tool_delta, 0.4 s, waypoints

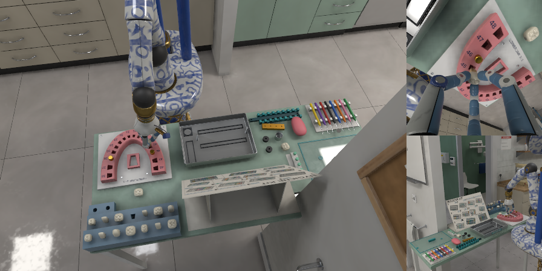R -212 934 510, -11 99 -8, -89 -14 -43, 17, tips 0 -16 146, 14 8 146, -15 8 146. Base. Camera 1030, 0 87 50, 100 0 0

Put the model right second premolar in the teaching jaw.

R498499508501501501485t500509496i487493493m512494494 B500500500
